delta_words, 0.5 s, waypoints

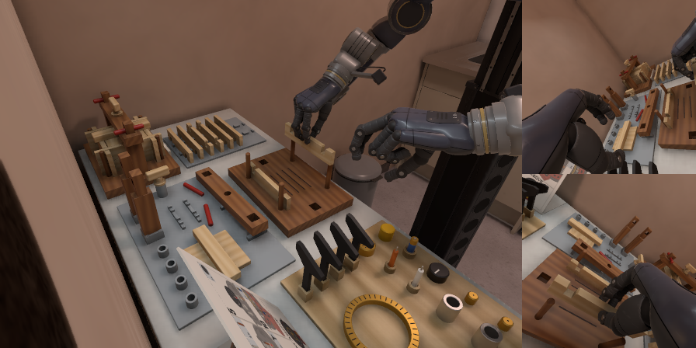R 118 403 704, -12 99 -7, -85 -14 -52, 7, tips 14 36 125, 24 57 126, 6 58 125, -10 43 56, -22 42 51. L 184 294 431, -43 88 20, 80 47 -37, 46, tips 15 -16 124, 24 -78 125, 6 -78 125, -10 -40 66, -22 -39 60. Base. Camera 549, 0 59 81, 100 0 0

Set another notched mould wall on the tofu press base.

R down 25 tipnear 1 cw 1 close 7t503522492i497488495m500491496r500500500l500500500 L right 0 open 1t500500500i500500500m500500500r500500499l500500500 B500500500
